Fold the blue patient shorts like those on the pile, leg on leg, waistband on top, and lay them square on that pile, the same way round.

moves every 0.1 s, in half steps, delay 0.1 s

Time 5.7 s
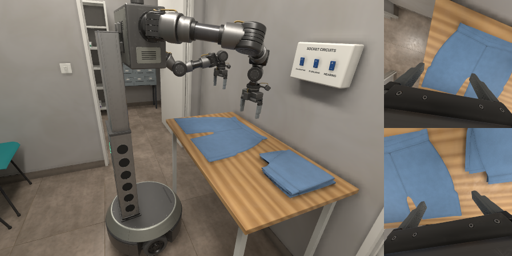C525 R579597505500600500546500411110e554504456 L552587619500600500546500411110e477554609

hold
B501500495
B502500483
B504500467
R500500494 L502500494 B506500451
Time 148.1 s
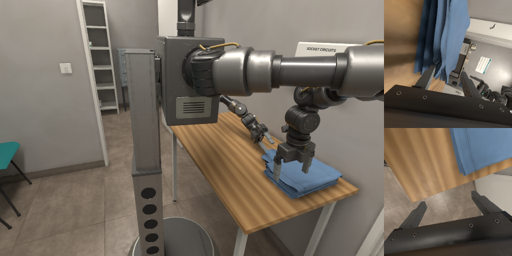C525 R589613393510599504596490527108e595514339 L608634480535534413513406468060e534580569

hold
L501500498
hold
hold
L497498509
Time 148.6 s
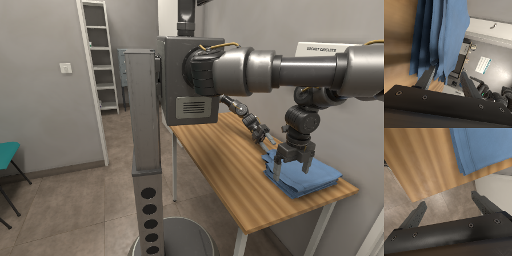C525 R589612393510599504596490527108e595514339 L608634478535534413513406468060e534581568

L493496521
L492494529498500499500
L496490530496500499500
L512486532494500498500
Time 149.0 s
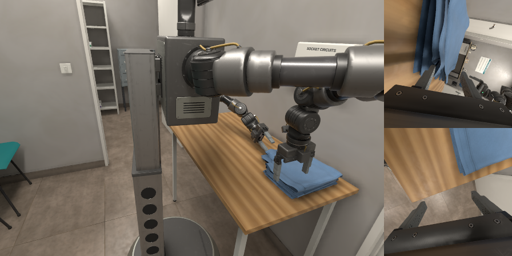C525 R589612393510599504596490527108e595514339 L607633484535533412512406470060e532579571

L530486529492500497500
L542490519491500497500
L542496508492500497500
L533500496495500496500
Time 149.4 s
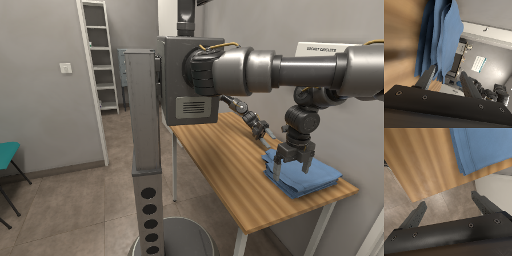C525 R589612393510599504596490527108e595514339 L613631488536528411511404475060e535579569

L520504486
L510504478
L507504479
L504502482
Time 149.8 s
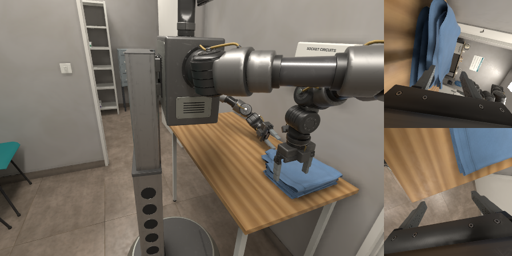C525 R589612393510599504596490527108e595514339 L617632485536526410509403476060e538581565

L501502485
L499500491
hold
L500500500
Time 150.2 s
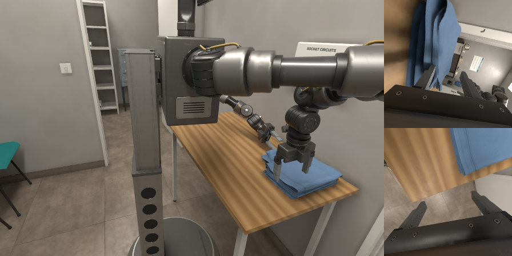C525 R589612393510599504596490527108e595514339 L618632482536526410509403476060e538581564

hold
hold
L492500497
L487500495
L483500494
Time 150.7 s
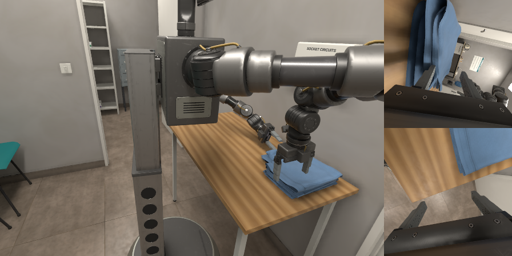C525 R589613393510599504596490527108e595514339 L617632482536526410509403476060e537582564

L482500492
L480502491
L480502491e490500509
L481502494
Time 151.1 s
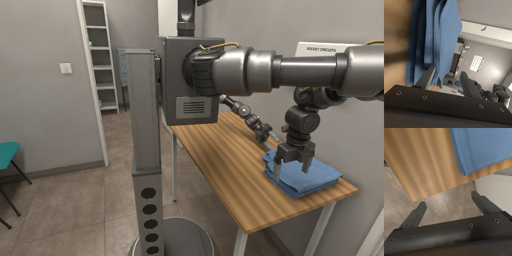C525 R589613393510599504596490527108e595514339 L613632480536526410509403476060e535582566

L482500496
L480502497
L482502498
L485502499
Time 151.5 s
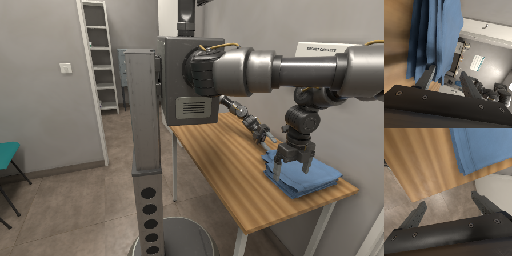C525 R589612393510599504596490527108e595514339 L609633480536526411509403476060e532583568

L488502498
L492500499
hold
hold
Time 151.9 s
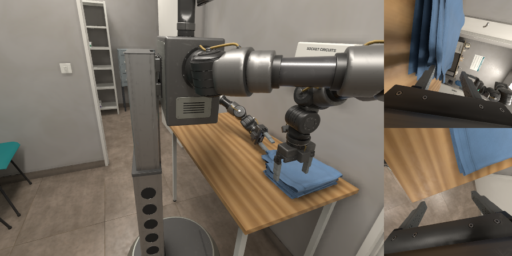C525 R589612393510599504596490527108e595514339 L607633479536526411509403476060e531583569

hold
L500502500
L499504502
L496504505
L495502509
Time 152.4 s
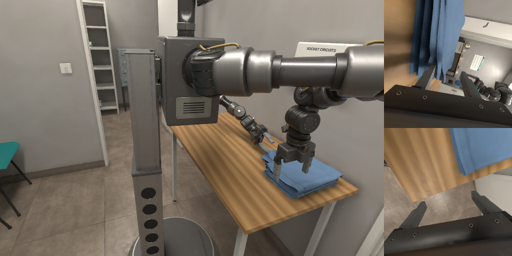C525 R589613393510599504596490527108e595514339 L606634480536526410509403476060e531583569

L494500513
L491500514
L490500516
L490498518
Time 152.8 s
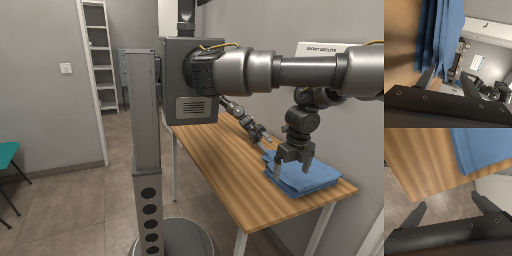C525 R589612393510599504596490527108e595514339 L605634483536526410509403476060e529583571

L490496524
L488494528
L489490532
L491488533
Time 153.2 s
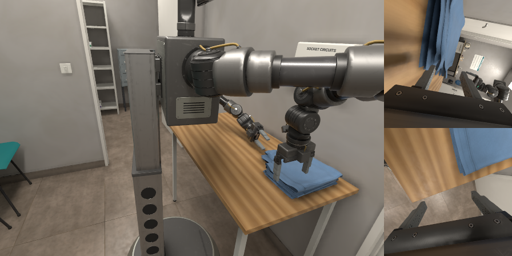C525 R589613393510599504596490527108e595514339 L603632489536526411509403476060e526581575

L495492520
L498498506
hold
hold
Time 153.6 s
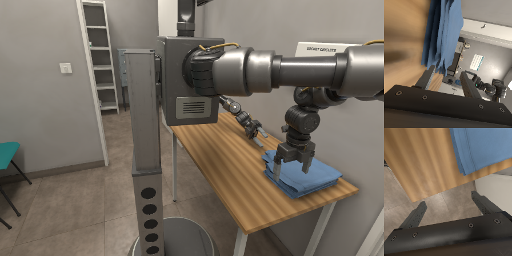C525 R589613393510599504596490527108e595514339 L602631491536526410509403476060e524580576

R511502504500498500500 L497498501
R525504508 L496496505502500501503
R537508510499498502500e505498510 L492494510
R544510513499496502500 L488492515501500503500
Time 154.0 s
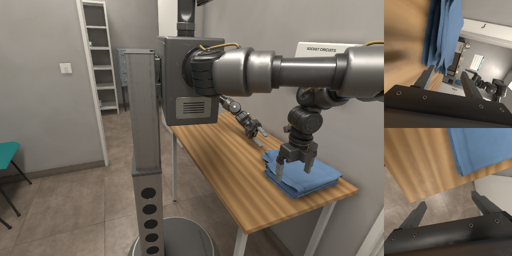C525 R594614394509600504595490528108e596514340 L601631492536527411510404475063e524579577

R552514516497496501500 L487488519503500503500
R556518517497496501500 L484486522504500501506
R561520519499496502500 L481484525504500501500
R565524520499496502500 L478482526504500501504e482474528
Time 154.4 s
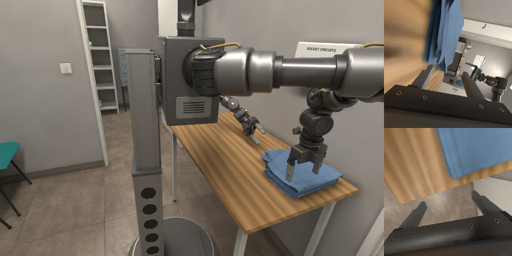C525 R608618399507600503595493532108e598516344 L597627497536530412512405472073e520576582

R567528521499496502500 L478480528504500501500
R568532523499496504500 L477480530506500502504
R570534524499496504500e519518549 L476480532506500502500
R568536523497496503500e520522553 L476478532504502501504
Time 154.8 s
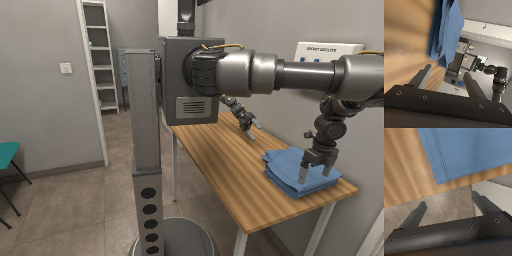C525 R620624403504600502594496534108e602521353 L593624503536533413513406469077e515570588

R568540523497496503500e520528560 L476478532504502501500
R566544525499496504500e518532563 L477480530506500502503
R559550520499498504500e511538561 L476482528506500502500
R547550516499498502500e509542554 L478482526504500501503
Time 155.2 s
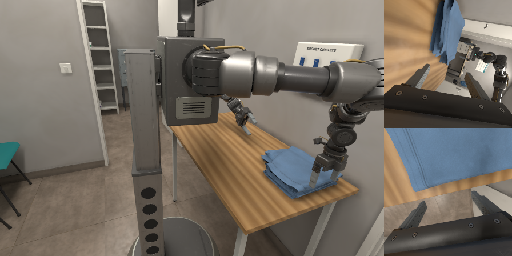C525 R634634408500600500593500537108e606528367 L588619510535537414514407465084e510564593

R535554514e507544549 L481482525504500501500
R526556511498500499500 L482486521503500503500
R516552508 L485486518
R508546509 L488490515502502501503
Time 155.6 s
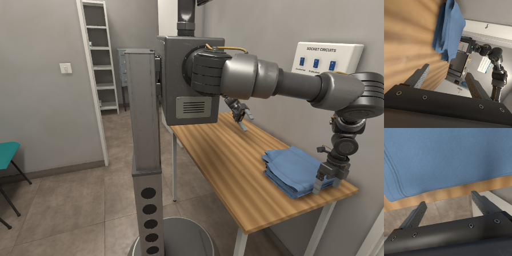C525 R641645411499600500593501538108e606537376 L584616515535540415515408464087e506559596

R500532513501500498500 L492492512
R496520518 L494494506502500501500
R495508513 L497498503
hold
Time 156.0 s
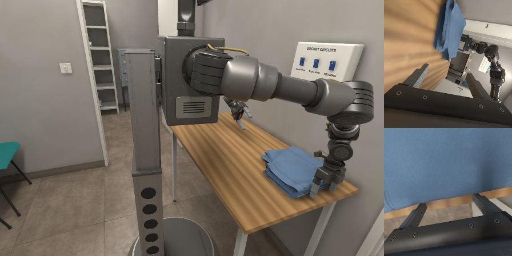C525 R640650414500600500593500538108e606542380 L583615517534541415515409462090e504558597

hold
hold
R497500501
R497500503
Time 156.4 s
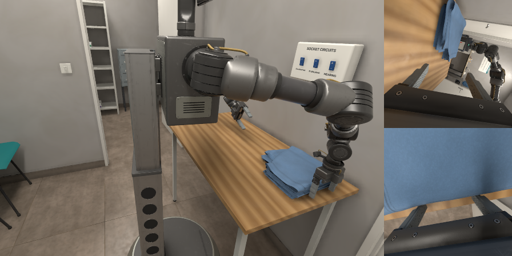C525 R640650414500600500593500538108e606541380 L583615516534541415515409462090e504558597

R497500508
R496500511
R494500517
R494500517
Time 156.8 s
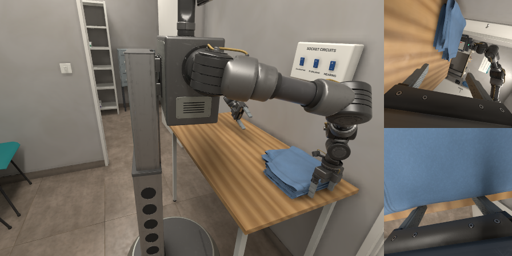C525 R639650416500600500593500538108e606542381 L583615516534541415515409462090e504558597

R494500519
R494500517
R495500513
R497500509
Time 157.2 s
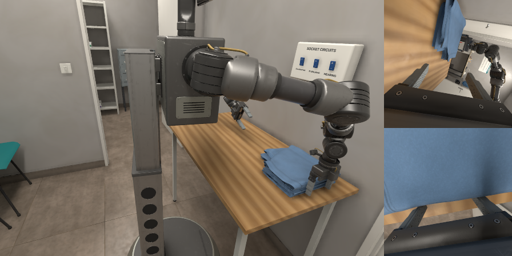C525 R638650418500600499593500537108e606542382 L583615516534541415515409462090e504558597

R497500508
hold
hold
R503496491
R508490477
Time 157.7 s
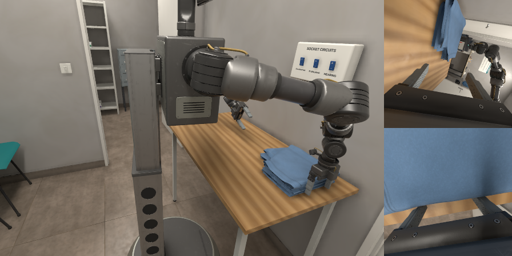C525 R638650418500600500593500538108e606542382 L583615516534541415515409462090e504558597

R512480466
R508470465
R499454466
R488438466501500498500e501444448
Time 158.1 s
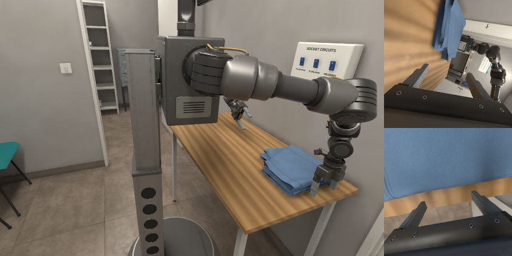C525 R640645411500600500593500538108e606536374 L583615516534541415515409462090e504558597

R477432469501500496500
R465432471
R453436469503502499500
R442442465501504498500
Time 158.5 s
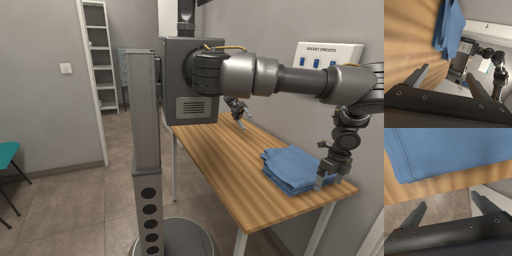C525 R633629404503600501593497537108e605524360 L583615517534541415515409462090e504558597

R432450464501504496500
R429454467501504496500e475464437
R426462468501504498500e475468443
R427468473503504499500e475478449
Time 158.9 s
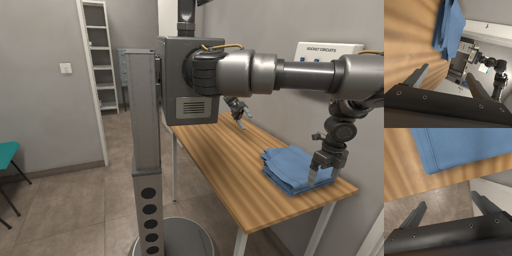C525 R620620397506600502594494534108e599517346 L583615516534541415515409462090e504558597

R433474475503504499500
R437478474501504498500
R441482475501504498500
R446486477501504496500
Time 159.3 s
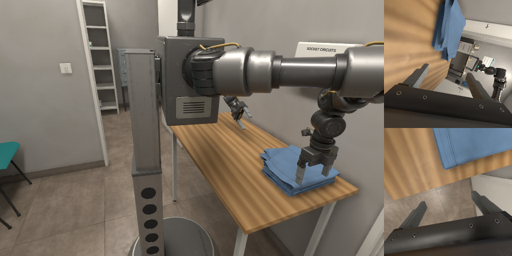C525 R605614392508600503595492531108e594514336 L583615516534541415515409462090e504558597

R457490483
R467496486502502501500
R481498494
hold
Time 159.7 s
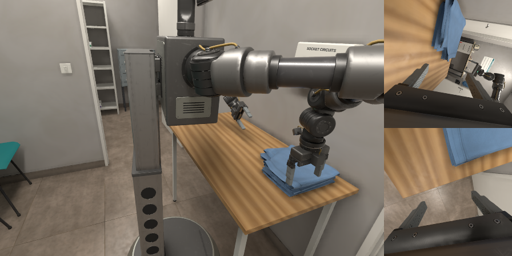C525 R597613388510599504595490529108e591514332 L582615516534541415515409462090e504558597

R500500500
hold
hold
hold
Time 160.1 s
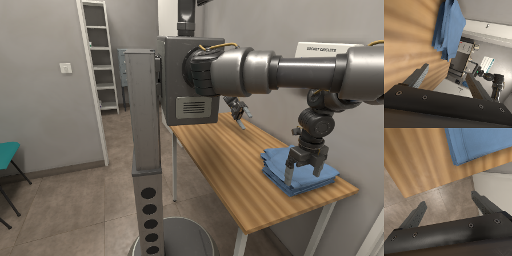C525 R597613388509599504595490529108e591514332 L583615517534541415515409462090e504558597

hold
hold
hold
hold
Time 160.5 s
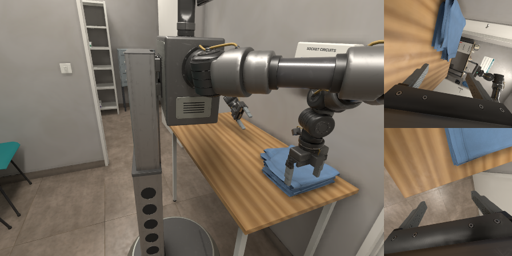C525 R597613388509599504595490529108e591514332 L583615516534541415515409462090e504558597

hold
hold
hold
hold
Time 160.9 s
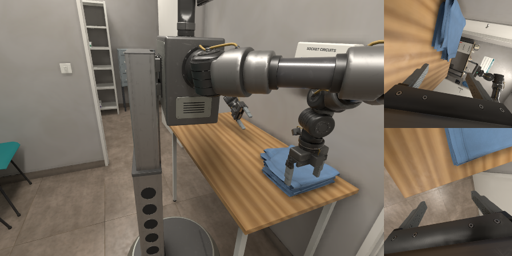C525 R597613388509599504595490529108e591514332 L583615516534541415515409462090e504558597

done
